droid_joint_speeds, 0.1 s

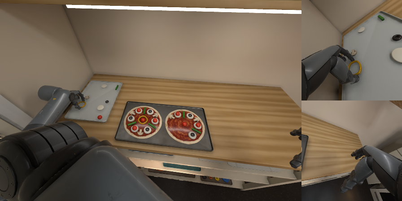R joints 36 85 -20 125 -113 80 -125, 488 -224 1094, 0 0 -100, 99 -12 0, 96, tips 17 -13 122, 29 106 123, 6 107 125, -18 107 121. L joints -43 36 42 105 46 -54 15, 217 711 880, 1 0 -100, -70 -71 0, 31, tips 16 -13 123, 26 -78 125, 6 -44 68, -13 -41 61. Torso joints 698. Base. Head 38 48. Camera 112 48 1451, 53 41 -74, 62 -79 0

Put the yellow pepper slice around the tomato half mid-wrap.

[0.00, 0.00, 0.00, 0.00, 0.00, 0.00, 0.00, 0.00, 0.000, 0.000, 0.000, 0.000, 0.000, 0.000, 0.000, 0.000, 0.000, 0.000, 0.000, 0.000, 0.00, 0.00, 0.00, 0.00, 0.00, 0.00, 0.00, 0.83, 0.000, 0.000, 0.000, 0.000, 0.000, 0.000, 0.000, 0.000, 0.000, 0.000, 0.000, 0.000, 0.000, 0.000, 0.000, 0.00, 0.00, 0.00]
